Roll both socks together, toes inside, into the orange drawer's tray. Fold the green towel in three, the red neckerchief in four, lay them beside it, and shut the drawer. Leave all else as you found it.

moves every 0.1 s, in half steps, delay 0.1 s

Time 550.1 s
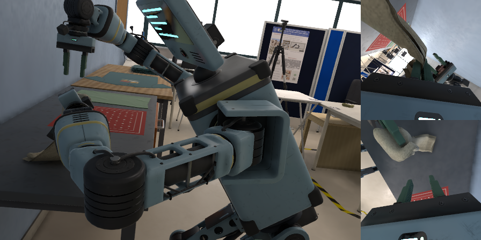C516 R412548495498600498400498500042e457523551 L418561469462500592460410483004e476565351

R500510532498536501500 L499500498460498599500e503540505
R500508532498536501497 L499500498461500596500
R500508532497536502500e512498533 L500500500461500596500
R501510533496536501500 L500500500459498597500
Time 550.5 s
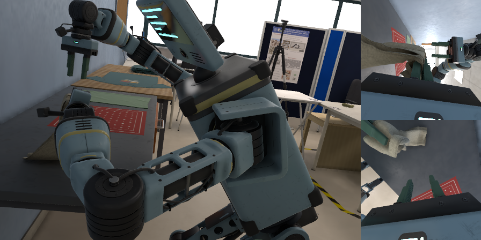C516 R412550502495600497404496528041e459524559 L418561469462500592532406513005e477573352

R500510532496536501500 L500498500459498597500e500496500
R500510532498536501500 L500500500459500597500e499508503
R500510532498538501500 L500502500459500597500
R500508532496538501500 L500500500461498596500
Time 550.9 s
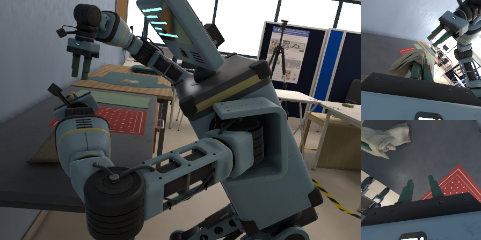C516 R412552509493600496416496554039e462525566 L419561469461501592584459535005e477573352

R500508532496536501500 L500498500460498599500e500494500
R501510533498536501500 L500500500459500597500e501506502
R501510533498536501500 L500502500459500597500
R500510532497536502497 L500500500460500599500
